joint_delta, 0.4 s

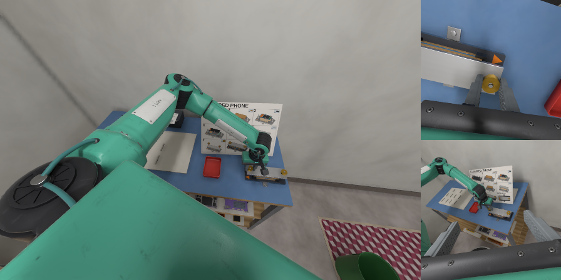R joints 0 62 51 123 -55 90 -10, 379 -406 1373, 44 78 -45, 81 -56 -18, 110. L joints 84 19 -115 98 -101 65 -70, 523 35 917, 2 0 -100, -46 89 -1, 27. Torso joints 773. Base. Head 30 50. Camera 121 36 1559, 55 32 -77, 50 -87 0

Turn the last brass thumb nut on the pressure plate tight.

L494503509500494507576488 B500500500
